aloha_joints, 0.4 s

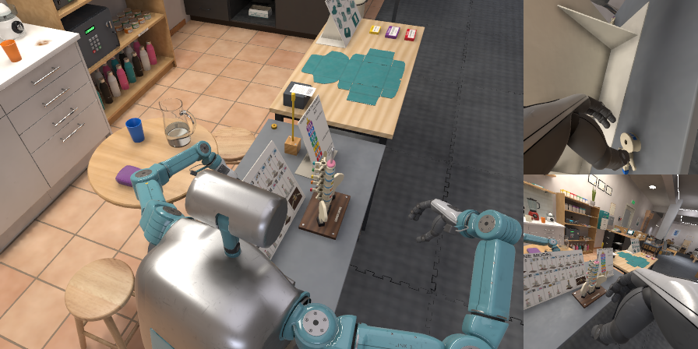R joints 109 71 -69 90 126 -80 -2, 491 -310 1119, -21 43 -88, 81 58 9, 53, tips 15 12 125, 24 81 125, 6 81 125. L joints 57 63 -54 68 119 -63 -120, 560 412 779, 47 -4 -88, 9 100 0, 52, tips 15 -13 124, 24 -80 125, 6 -80 125. Torso joints 222. Base. Camera -257 -397 1988, 54 45 -71, 61 -79 -4
[1.003, 1.091, -0.937, 1.184, 2.075, -1.098, -2.087, 0.54, 0.015, -0.013, 0.124, 0.024, -0.080, 0.125, 0.006, -0.080, 0.125, 1.897, 1.246, -1.207, 1.563, 2.198, -1.397, -0.040, 0.56, 0.015, 0.012, 0.125, 0.024, 0.081, 0.125, 0.006, 0.081, 0.125, 0.222, 0.000, 0.000, 0.000]

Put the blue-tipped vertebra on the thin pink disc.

[0.997, 1.007, -0.936, 1.069, 2.054, -1.071, -2.121, 0.52, 0.015, -0.015, 0.124, 0.024, -0.079, 0.125, 0.006, -0.078, 0.125, 1.897, 1.246, -1.207, 1.564, 2.198, -1.397, -0.039, 0.56, 0.015, 0.012, 0.124, 0.024, 0.080, 0.125, 0.006, 0.081, 0.125, 0.222, 0.000, 0.000, 0.000]
